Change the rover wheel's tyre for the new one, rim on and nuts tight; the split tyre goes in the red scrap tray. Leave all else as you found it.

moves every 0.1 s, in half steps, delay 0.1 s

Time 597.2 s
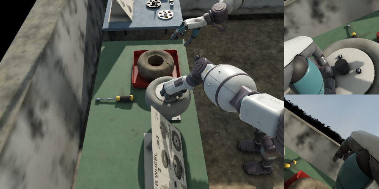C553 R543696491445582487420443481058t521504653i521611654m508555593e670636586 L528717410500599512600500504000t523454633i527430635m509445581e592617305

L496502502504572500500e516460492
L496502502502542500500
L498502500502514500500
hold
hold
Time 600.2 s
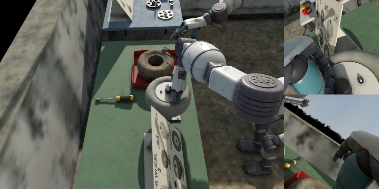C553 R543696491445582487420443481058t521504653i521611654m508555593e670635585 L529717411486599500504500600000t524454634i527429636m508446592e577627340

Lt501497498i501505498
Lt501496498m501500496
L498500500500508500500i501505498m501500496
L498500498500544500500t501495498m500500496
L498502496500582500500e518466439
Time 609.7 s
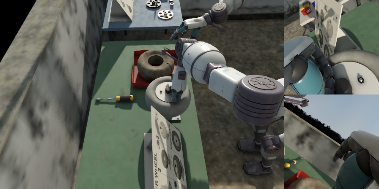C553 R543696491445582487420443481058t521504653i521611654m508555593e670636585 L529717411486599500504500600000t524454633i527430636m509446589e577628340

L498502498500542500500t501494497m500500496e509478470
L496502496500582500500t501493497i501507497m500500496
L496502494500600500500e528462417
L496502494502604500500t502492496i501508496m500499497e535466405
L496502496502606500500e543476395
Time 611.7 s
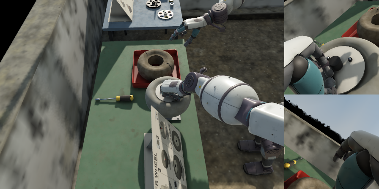C553 R543696491445582487420443481058t521504653i521611654m508555593e670636586 L528717410506599512591500459000t524454633i528430636m509444579e596613299

L506502500500414500500t500502500i500499500
L506500502498404500500t500502500i500499500e462520557
L506502504498398500500t500503500i500498500
L504500506496396502500t500502500i500498500e447510600
L506504506496394500500m500501506e445514616
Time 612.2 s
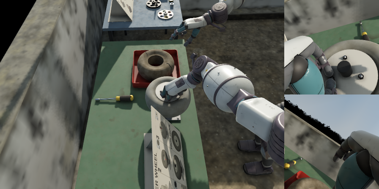C553 R543696491445582487420443481058t521504653i521611654m508555593e670635585 L529717410495599514591498542001t524457633i528428636m509444579e589625306

L504498508496392500500i499499500m500502509e451508617
L504500508494392500500m500502509e457518617
L502500508494392498500m500500507e467516607
L502500508496414498500m500500505e477498593
L500498504496456498500e489490550
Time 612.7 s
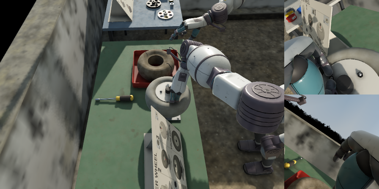C553 R543696491445582487420443481058t521504653i521611654m508555593e670636585 L529718411486599505523499597001t524458633i527426636m509446589e578630334

hold
hold
Lt501499500
Lt501497500i501503500m500500501
Lt501495500i501505500
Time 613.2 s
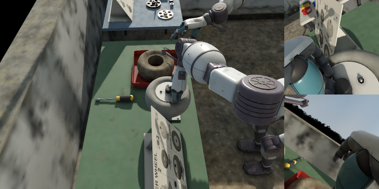C553 R543696491445582487420443481058t521504653i521611654m508555593e670636585 L529717411486599500504500600001t524457633i527426636m509446592e577628340

Lt500495500i500505500
Lt500496500i499501500
Lt500501499i500501499
Lt501497498i501504498m500500499
Lt501494496i501508496m500500496
L500500500500502500500t501494497i501506497
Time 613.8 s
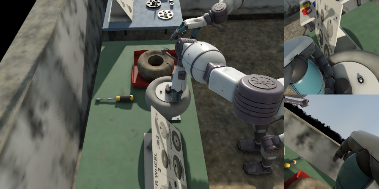C553 R543696491445582487420443481058t521504653i521611654m508555593e670636585 L529717411486599500504500600000t524454633i527430636m509446593e577628340

Li501507497m500500496
Lt501493497m500500496
L500500500500520500500t502492496i502508496m500500496
L498502496500560500500m500500496e513472458
L498502494500590500500
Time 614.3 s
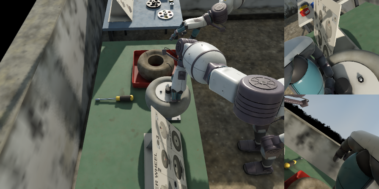C553 R543696491445582487420443481058t521504653i521611654m508555593e670636585 L529717411486599501510500599000t523454633i527430636m509446586e577628339

L496502494500602500500t502491495i501509495m500500496e530464415
L494502494502606500500e537468405
L494502496502606500500
L494502496502606500500t503490495m500499497e549486397
L494502498502606498500
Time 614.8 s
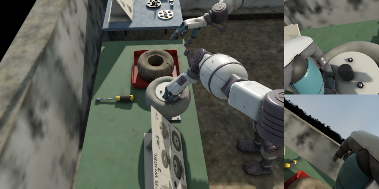C553 R543696491445582487420443481058t521504653i521611654m508555593e670636586 L529717410493599511586501551000t523454633i527430635m509446581e586619316

L496502498502602498500e546494421
L496502500504590500500e536490443
L498502500504580500500e523468475
L498500500504556500500e510464500
hold
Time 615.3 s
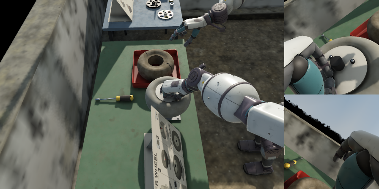C553 R543696491445582487420443481058t521504653i521611654m508555593e670635586 L528717410505599511593499464000t524454633i527430635m509445579e595614300

L500500500502504500500
hold
Li502509496m500499500
Lt501495498i501505498
L502502500t500501500i500501500m500501500e502512492
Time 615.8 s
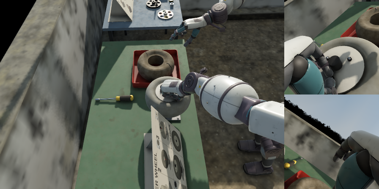C553 R543696491445582487420443481058t521504653i521611654m508555593e670635585 L528717410506599512589500455000t524454633i527430635m509445579e596611300

L504504500500478498500i500499500m500501500e500548482
Re500500500 L506504500500444498500e496578482
L506502498500420500500t500502500i500498500
L506502500498408502500t500502500e467534543
L506500504498400502500t500502500i499498500e454512575
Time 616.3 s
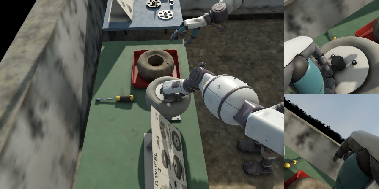C553 R543696491445582487420443481058t521504653i521611654m508555593e670636586 L528718410503599514599499489000t524455633i527428635m509445579e595623298

L506500508498396502500m500500504
L504500506496394500500t500501500m500501505e447514605
L506504506494394498500m500500507e449502617
L504500508494394500500m500500507e455506619
L502500510494392500500m500500507e463526609
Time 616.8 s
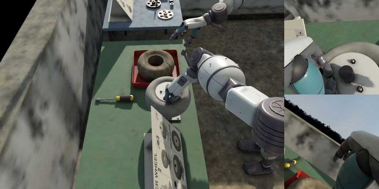C553 R543696491445582487420443481058t521504653i521611654m508555593e670635585 L529718410490599511565498576000t524457633i527426635m509446584e583627321

L502500508496400498500e471512603
L502498506496438498500m499500503e484490570
hold
L500498500498496500500
Lm500500501
